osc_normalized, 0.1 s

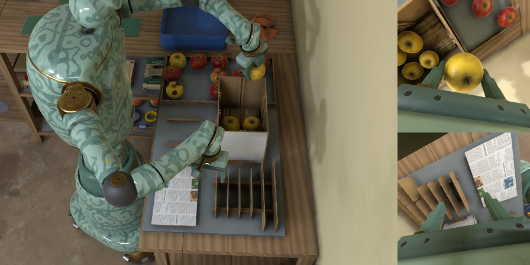R 449 -318 203, -1 1 -100, -99 17 1, 78. L 602 106 258, 20 19 -96, 67 69 28, 69. Base. Camera 483 -1120 1454, -5 61 -79, 100 5 -2

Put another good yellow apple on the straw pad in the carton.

[0.000, 0.000, 0.000, 0.000, 0.000, 0.000, -0.42, -0.011, -0.056, -0.020, 0.001, 0.000, 0.010, -0.23, 0.000, 0.000, 0.000]
